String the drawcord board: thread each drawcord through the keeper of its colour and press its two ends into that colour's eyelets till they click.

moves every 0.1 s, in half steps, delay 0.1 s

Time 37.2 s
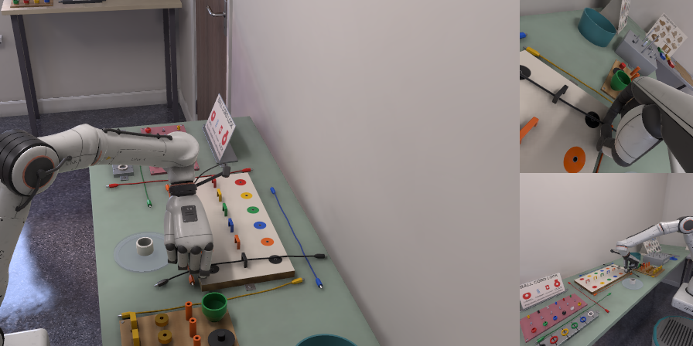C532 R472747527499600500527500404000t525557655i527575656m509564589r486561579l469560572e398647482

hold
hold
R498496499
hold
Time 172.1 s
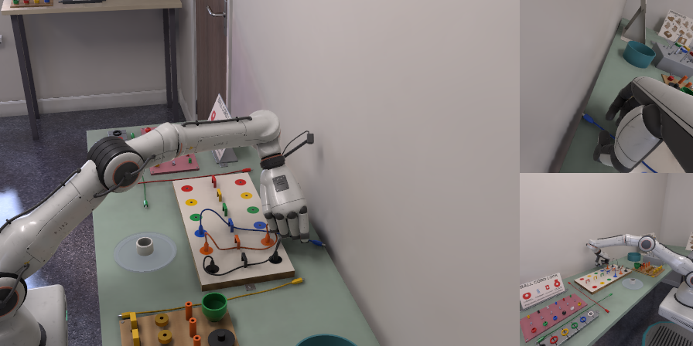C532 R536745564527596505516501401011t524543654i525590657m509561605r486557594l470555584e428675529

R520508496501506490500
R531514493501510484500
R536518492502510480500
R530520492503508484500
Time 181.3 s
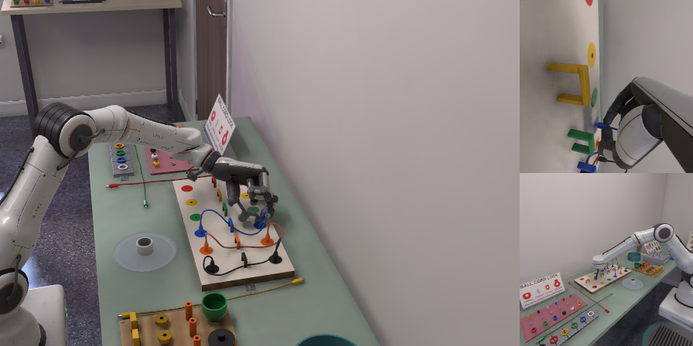C532 R510742573536557426592494540000t521554655i526578658m509564589r486561579l469559572e403656530

R490520497
R490520499
R489522501
hold
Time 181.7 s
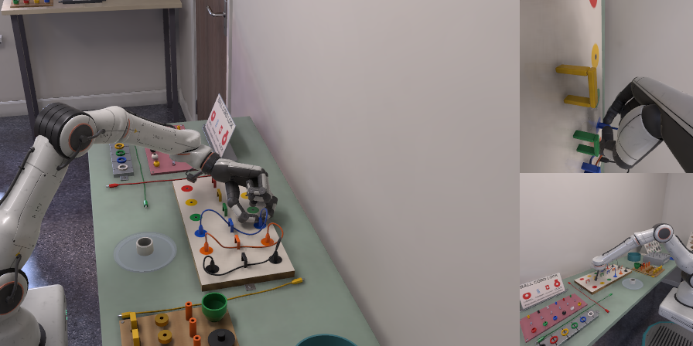C532 R509743574536558427591493540000t520554654i526579658m509564589r486561579l469559572e403656530

hold
hold
R490520497
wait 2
R494508498499500502500t504513493i503485491
R498498499500500500500t500499500i500499500
R498496499i500501500
Rt500498500i500502500
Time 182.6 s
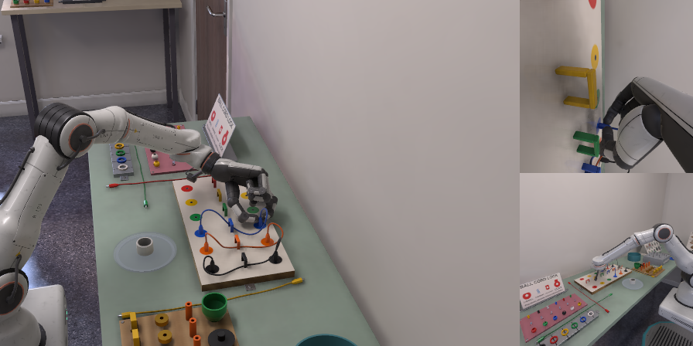C532 R509743574536558427591493540000t520553654i526580659m509564589r486561579l469559572e403656530

R497496497t500498500i500503500
Rt500497500i500503500
Rt502492500i499509499m500499506r500498505l501498504
Rt503492500m500499508l500498505
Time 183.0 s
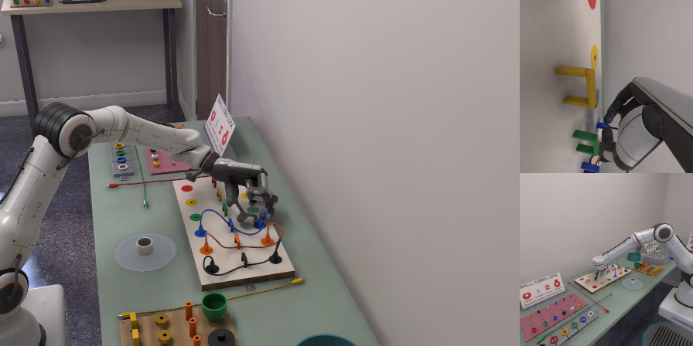C532 R509743574536558427591493540004t521549654i525585658m509563590r486560581l469558573e403656530

Ri499505498m500499508r500496506l501498508
Rt502498500i500501499m500500509r500498507l501499506
Rm500500508r500499506l500500504
R497490503m500499505r500501505l500500502
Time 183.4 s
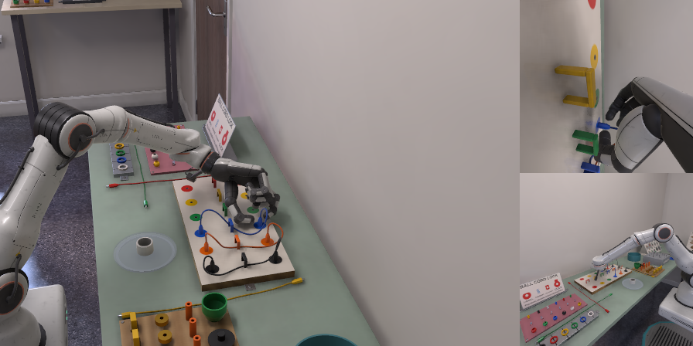C532 R509743574536558427591493540011t524543654i525590657m509562601r486557589l469556581e403656530

R495480511m500500503r500500503l500500502
R491468516r500500503
R490456518l501500502
R491436514l501499501
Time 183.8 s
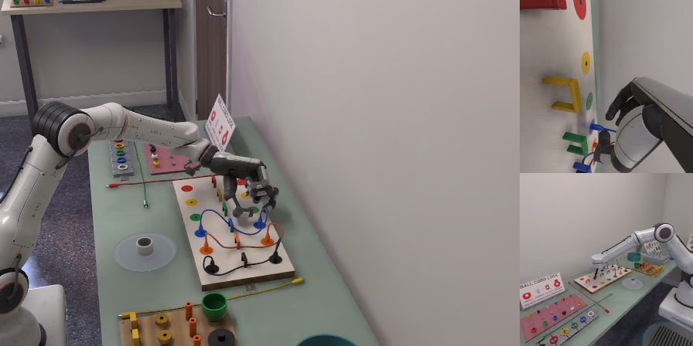C532 R508737577536558427591493540011t524543654i525590657m509562605r486557594l469556584e401655530

R493418508l501499501
R497404503
R498396499502500501500
R499394497508500502500
